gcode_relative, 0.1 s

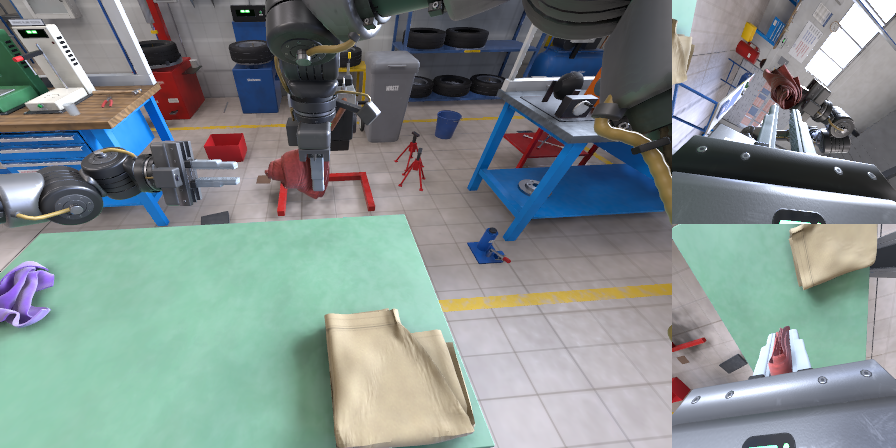R 531 33 1225, 0 0 -100, -100 0 0, 17. L 530 194 1241, 1 -100 0, 37 0 93, 17. Base. Head 0 45. Camera 132 0 1508, 71 0 -71, 0 -100 0

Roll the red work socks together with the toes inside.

T1 G91 G1 X0.0 Y0.0 Z0.0 A0.0 B0.0 C0.0 S14.5
M100 (base) -2.1 0.0 0.5
